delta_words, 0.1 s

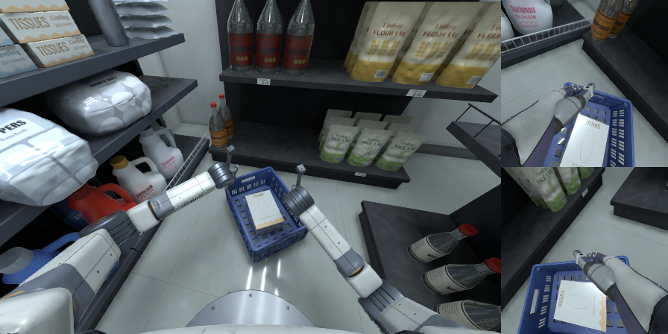R 139 586 426, -48 64 60, 86 48 17, 31, tips 69 87 87, 31 129 110, 6 138 117, -21 130 111, -45 109 97. L -27 586 506, 71 64 28, 66 -48 -58, 30, tips 68 -88 86, 32 -128 110, 6 -138 116, -21 -129 112, -45 -109 96. Base. Head 0 45. Camera 874, 0 71 71, 100 0 0

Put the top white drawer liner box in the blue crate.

R left 2 up 19 away 1 tipnear 1 ccw 9 open 1t500501499i500500500m500500500r499499500l500500501 L left 15 up 18 near 26 tipnear 1 ccw 4 close 1t499499500i500499499m500501501r501500500l500500500 E500500
